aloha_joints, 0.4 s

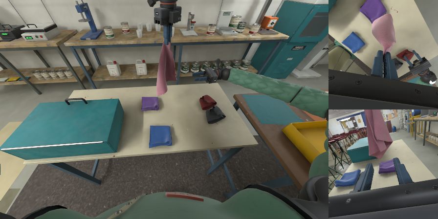R joints 65 63 -76 96 -11 58 -98, 764 -264 215, -2 100 -5, 100 2 1, 44. L joints 121 19 -105 95 119 -84 106, 730 -76 437, 0 0 -100, 59 -81 0, 4. Torso joints 687. Base. Head -5 48. Camera 136 -10 627, 66 -6 -75, -9 -100 0
[2.113, 0.333, -1.833, 1.654, 2.069, -1.466, 1.856, 0.04, 1.126, 1.091, -1.331, 1.672, -0.194, 1.018, -1.709, 0.40, 0.687, 0.000, 0.000, 0.000, -0.086, 0.838]

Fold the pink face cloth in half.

[2.118, 0.330, -1.836, 1.653, 2.073, -1.465, 1.894, 0.00, 1.142, 1.091, -1.356, 1.668, -0.165, 1.023, -1.724, 0.40, 0.686, 0.000, 0.000, 0.000, -0.086, 0.838]
